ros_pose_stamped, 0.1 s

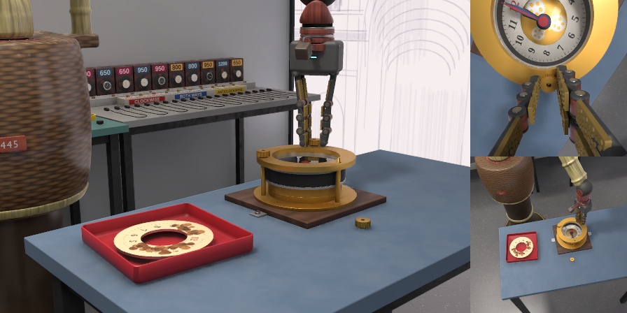R 401 541 110, 0 0 -100, -74 -68 0, 22. Camera 1341 -66 334, -88 41 -23, 43 91 -1
pose: {position: {x: 0.4008, y: 0.5415, z: 0.1103}, orientation: {x: 0.915, y: -0.403, z: -0.002, w: 0.001}}
gripper: {position: 0.0219}

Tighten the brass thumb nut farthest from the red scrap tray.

pose: {position: {x: 0.4004, y: 0.5428, z: 0.1103}, orientation: {x: 0.777, y: -0.629, z: -0.002, w: 0.001}}
gripper: {position: 0.0122}
